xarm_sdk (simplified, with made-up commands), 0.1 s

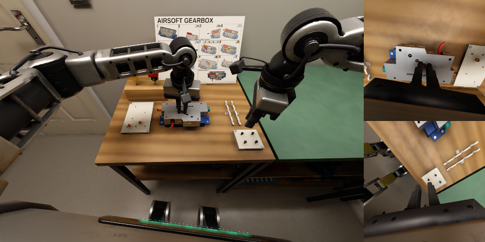R 361 -160 151, 0 0 -100, 96 -27 0, 18. L 447 42 77, 0 0 -100, 1 100 0, 11. Base. Head 6 52. Camera 115 8 437, 61 6 -79, 11 -99 0
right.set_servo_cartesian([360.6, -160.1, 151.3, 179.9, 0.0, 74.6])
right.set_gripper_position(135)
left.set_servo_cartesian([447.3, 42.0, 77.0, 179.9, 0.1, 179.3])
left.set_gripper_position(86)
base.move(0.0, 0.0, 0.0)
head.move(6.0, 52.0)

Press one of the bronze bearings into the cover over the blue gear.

right.set_servo_cartesian([360.5, -160.1, 151.6, 179.9, 0.0, 74.6])
left.set_servo_cartesian([447.4, 42.0, 80.7, 180.0, 0.1, 179.3])
left.set_gripper_position(0)
